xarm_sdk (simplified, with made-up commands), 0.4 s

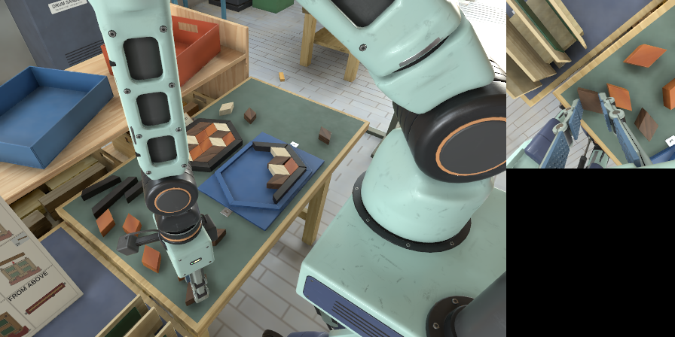R 287 189 747, -1 1 -100, 93 -38 -1, 33. Base. Camera 28 350 1343, 43 -56 -71, -79 -61 0
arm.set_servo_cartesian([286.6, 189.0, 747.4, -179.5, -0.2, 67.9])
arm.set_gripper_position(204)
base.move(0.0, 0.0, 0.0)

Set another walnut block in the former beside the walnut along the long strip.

arm.set_servo_cartesian([286.6, 188.9, 758.3, -179.5, -0.2, 67.9])
arm.set_gripper_position(180)
